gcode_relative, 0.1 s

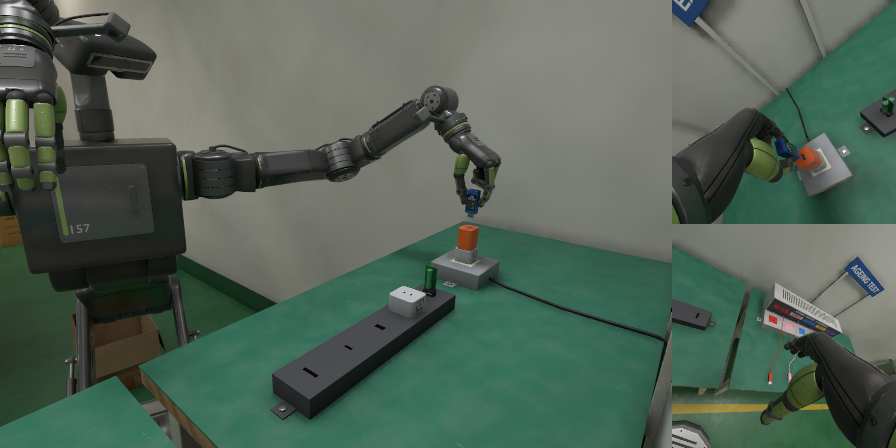R 421 -20 285, 0 0 -100, 100 0 0, 96, tips 15 -12 123, 21 106 124, 4 106 125, -13 107 122, -28 104 102. L 368 689 173, 0 0 -100, -93 -36 0, 10, tips 15 -30 124, 16 -64 125, 6 -45 62, -10 -43 56, -22 -42 51. Base. Camera 966 71 358, -86 43 -28, 44 90 1

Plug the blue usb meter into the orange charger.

T2 G91 G1 X-0.6 Y0.1 Z-1.7 A-0.1 B-0.3 C0.2 S0.0
